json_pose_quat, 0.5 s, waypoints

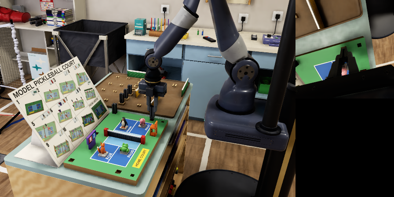R 402 94 83, 0 0 -100, -100 3 0, 17. Base. Camera 120 1118 656, 25 -86 -44, -96 -29 1
{"arm": {"position": [0.402, 0.094, 0.083], "rotation": [0.002, 0.696, -0.719, 0.001], "gripper": 0.017}, "base": [0.000, 0.000, 0.000]}

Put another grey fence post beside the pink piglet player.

{"arm": {"position": [0.403, 0.093, 0.081], "rotation": [0.001, 0.695, -0.719, -0.002], "gripper": 0.000}}
